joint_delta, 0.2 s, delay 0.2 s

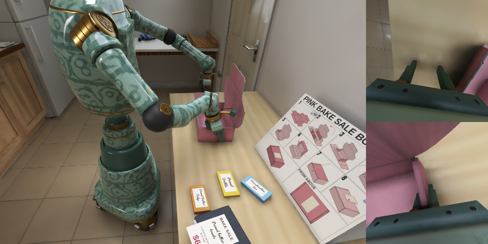R joints 46 37 -67 90 57 -82 81, 510 -215 21, 35 -3 -94, -7 -100 0, 9. L joints 68 32 -91 69 98 -77 56, 517 220 18, -1 -6 -100, -8 -99 6, 52. Torso joints 375. Base. Camera 257 -899 603, 9 82 -57, 100 -10 1

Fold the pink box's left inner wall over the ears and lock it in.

R495496496487488513495496 L506424476481471468588500 B500500500
